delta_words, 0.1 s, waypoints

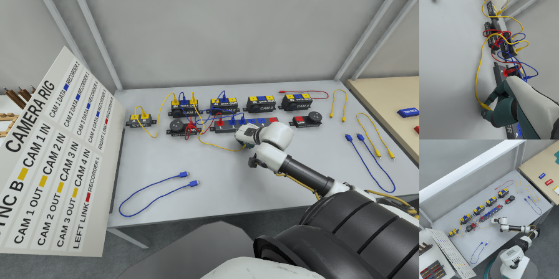R 160 607 436, 21 94 26, -78 0 63, 1, tips 15 35 125, 16 57 126, 7 45 66, -10 41 59, -21 40 54. Base. Head -29 50. Camera 1403, 2 80 60, 100 -3 0

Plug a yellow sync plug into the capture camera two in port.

R left 1 down 1 near 1 tipaway 8 tipright 7 close 1t500506499i501493498m500500500r500500500l500499501 B500500500 E499500
